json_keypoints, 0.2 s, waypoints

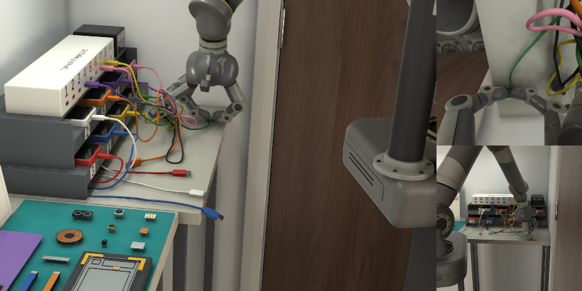R 490 360 863, 21 -5 -98, 37 93 3, 5, tips 0 -15 158, 30 126 156, 0 13 160, -30 124 158. Base. Camera -944 607 1415, 90 -17 -39, -17 -99 4
{"arm": {"points": [465.4, 365.9, 979.8, 485.8, 348.5, 862.2, 494.9, 371.7, 863.0], "thumb": [0.0, -15.1, 157.8], "index": [30.3, 125.6, 155.7], "middle": [0.0, 13.1, 160.3], "ring": [-30.3, 124.0, 157.5]}, "base": [0.0, 0.0, 0.000]}

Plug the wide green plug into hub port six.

{"arm": {"points": [465.5, 365.9, 979.9, 485.9, 348.6, 862.3, 495.0, 371.7, 863.1], "thumb": [0.0, -15.0, 157.1], "index": [30.3, 126.0, 155.8], "middle": [0.0, 13.5, 160.1], "ring": [-30.3, 124.7, 156.7]}}
